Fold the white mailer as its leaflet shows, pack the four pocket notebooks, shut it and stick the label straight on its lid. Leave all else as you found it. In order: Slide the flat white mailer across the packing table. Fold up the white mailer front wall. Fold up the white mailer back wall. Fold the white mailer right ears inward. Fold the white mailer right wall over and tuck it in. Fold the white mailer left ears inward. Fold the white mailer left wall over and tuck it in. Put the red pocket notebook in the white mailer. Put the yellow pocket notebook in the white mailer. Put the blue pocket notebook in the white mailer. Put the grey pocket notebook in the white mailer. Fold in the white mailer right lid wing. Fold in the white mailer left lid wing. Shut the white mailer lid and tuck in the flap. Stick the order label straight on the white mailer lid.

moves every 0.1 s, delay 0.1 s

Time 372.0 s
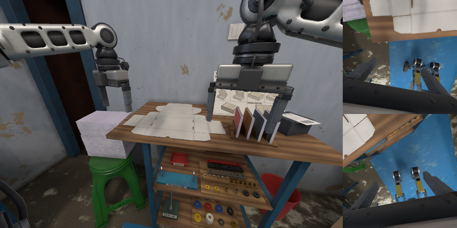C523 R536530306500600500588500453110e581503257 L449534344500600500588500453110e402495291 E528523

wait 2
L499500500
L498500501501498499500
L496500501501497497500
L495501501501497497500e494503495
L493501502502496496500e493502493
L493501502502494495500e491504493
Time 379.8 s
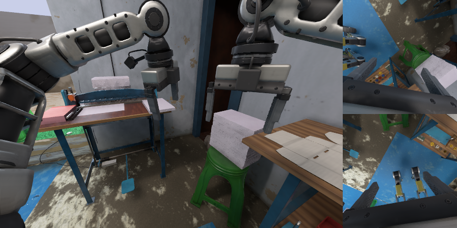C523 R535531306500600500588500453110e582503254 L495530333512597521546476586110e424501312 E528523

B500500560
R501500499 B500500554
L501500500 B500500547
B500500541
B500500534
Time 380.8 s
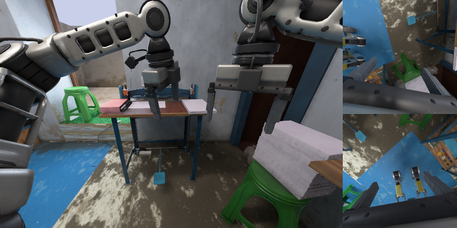C523 R536530306500600500588500453110e581503256 L495530333512597521546476586110e422500310 E528523

B521500499
B535500500
B546500500
B554500500
B559500500
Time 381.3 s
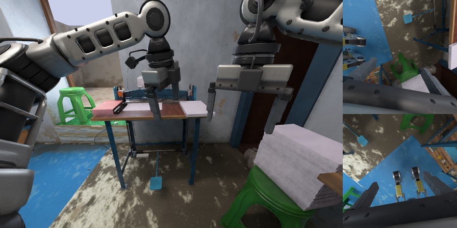C523 R536530306500600500588500453110e581503257 L495530333512597521547476585110e422501311 E528523

B561500500
B558500500
B552500500
B544500500
B533500500
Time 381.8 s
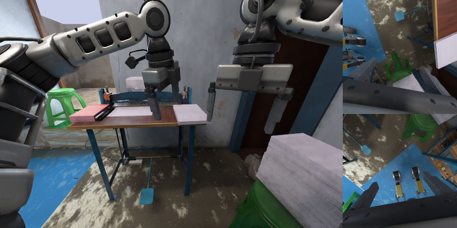C523 R536531306500600500588500453110e580503254 L495530333512597521547476585110e421501308 E528523

B519500500
hold
hold
hold
hold
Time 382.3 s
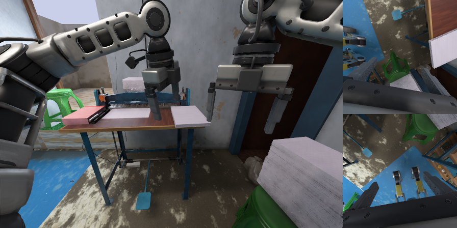C523 R536530306500600500588500453110e581503257 L495530333512597521547476585110e422501311 E528523

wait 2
B500500499
B500500494
B501500485
B502500475
L501500500 B503500466
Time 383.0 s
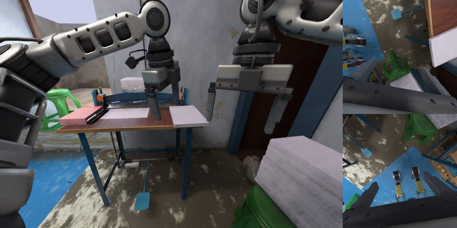C523 R536530306500600500588500453110e581503256 L495530333512597521547476585110e422501310 E528523

L501500500 B503500458
R501500500 L501500500 B503500450
B503500442
L501500500 B504500436
B505499431
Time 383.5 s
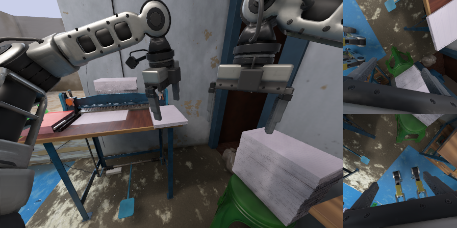C523 R536530306500600500588500453110e581503256 L496530333512597521547476585110e422500310 E528523

B505499427
R501500499 B505500424
B505500422
L500500500 B505500420
B505499420
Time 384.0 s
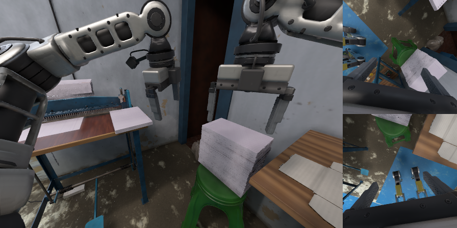C523 R536530305500600500588500453110e581503256 L496530333512597521547476585110e423500310 E528523

B505499422
B505500425
B505500429
B504500433
B504500438
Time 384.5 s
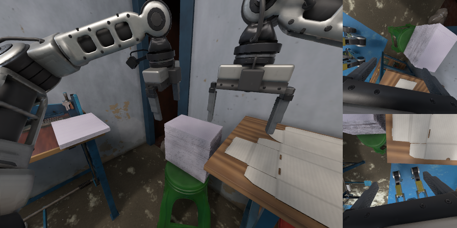C523 R536530305500600500588500453110e581503256 L496530333512597521547476585110e423500310 E528523

R499500500 B504500445
L499500500 B503500453
B502500461
B502500469
B502500478
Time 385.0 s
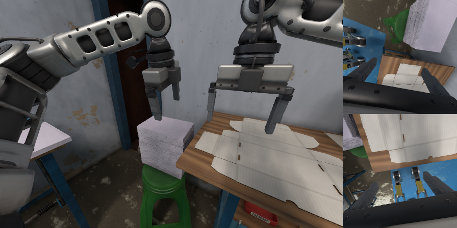C523 R536531306500600500588500453110e581503256 L496530333512597521547476585110e422500310 E528523

L499500500 B501500487
R499500500
L499500500
hold
hold
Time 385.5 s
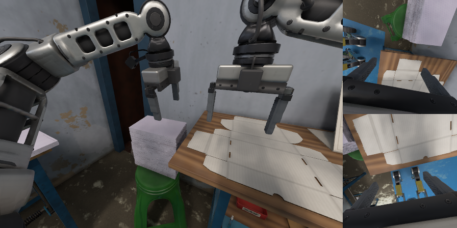C523 R536531306500600500588500453110e581503256 L495530333512597521547476585110e422501310 E528523

hold
E495502
E474511
E442526
E409540
E387551
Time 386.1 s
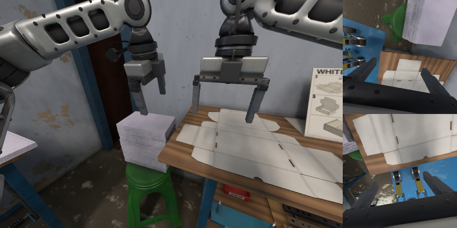C527 R523529311500600500594500466110e575501268 L480528332509597522534476591110e410499299 E520527

E380553
E391548
E419536
hold
hold
